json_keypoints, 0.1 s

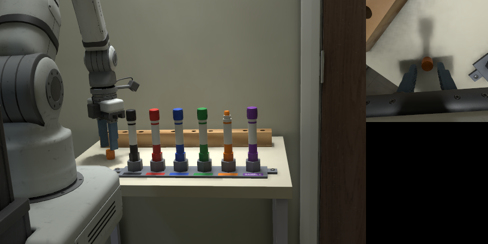R 498 19 42, 0 0 -100, -65 -76 0, 37. Base. Camera -590 -374 353, 96 17 -23, 16 -99 -5
{"arm": {"points": [497.7, 19.3, 161.7, 516.2, 40.4, 41.5, 478.9, -2.9, 41.8]}, "base": [0.0, 0.0, 0.000]}

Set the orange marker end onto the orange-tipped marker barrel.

{"arm": {"points": [497.1, 18.7, 144.4, 515.6, 39.8, 24.3, 478.3, -3.5, 24.5]}, "base": [-0.1, 0.0, 0.000]}
